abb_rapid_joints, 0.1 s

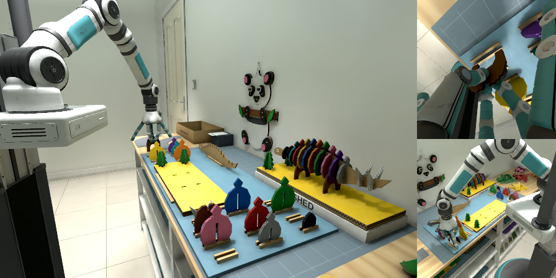R joints -67 45 95 0 40 140, 287 525 104, 0 0 -100, 29 -96 0, 2, tips 0 -8 147, 100 -33 140, 6 8 146, -6 7 147, -100 -33 139. Torso joints 750. Base. Camera 435 -670 371, 12 97 -22, 99 -13 -1
MoveAbsJ [-66.5,44.9,94.6,0.1,40.4,139.8], vmax, fine, tool0;
g_MoveTo 2.3;
Set_thumb [0.0,-8.4,146.5];
Set_index [99.9,-32.8,139.7];
Set_middle [6.0,7.7,146.3];
Set_ring [-5.6,7.4,147.2];
Set_little [-100.4,-32.7,139.3];
Set_torso [750.0];
Set_base [0.0,0.0,0.0];

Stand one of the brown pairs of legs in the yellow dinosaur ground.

MoveAbsJ [-66.1,39.4,96.1,0.1,44.4,139.4], vmax, fine, tool0;
g_MoveTo 10.5;
Set_thumb [0.0,14.0,130.4];
Set_index [97.0,-31.5,141.6];
Set_middle [-6.5,-8.7,132.2];
Set_ring [8.3,-11.0,131.7];
Set_little [-95.5,-31.0,142.0];
